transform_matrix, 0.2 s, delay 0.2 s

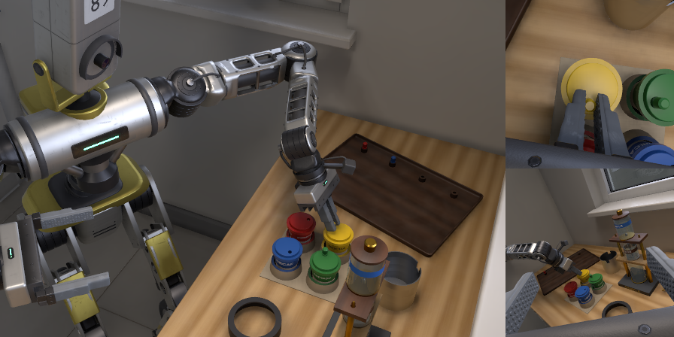R 434 -141 390, 23 97 -7, 96 -24 -14, 110. L 392 382 93, 40 19 -90, 43 -90 0, 10. Base. Camera 1036 -279 1025, -62 43 -65, 57 82 0
right matrix: 0.156 0.960 0.231 0.434 0.034 -0.238 0.971 -0.141 0.987 -0.144 -0.070 0.390; gripper: 0.110
left matrix: 0.809 0.427 0.404 0.392 0.384 -0.904 0.188 0.382 0.446 0.003 -0.895 0.093; gripper: 0.010
base: 0.000 0.000 0.000

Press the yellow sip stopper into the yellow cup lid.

right matrix: 0.156 0.960 0.231 0.434 0.034 -0.239 0.971 -0.141 0.987 -0.144 -0.070 0.389
left matrix: 0.808 0.427 0.406 0.391 0.383 -0.904 0.189 0.382 0.448 0.003 -0.894 0.088; gripper: 0.024
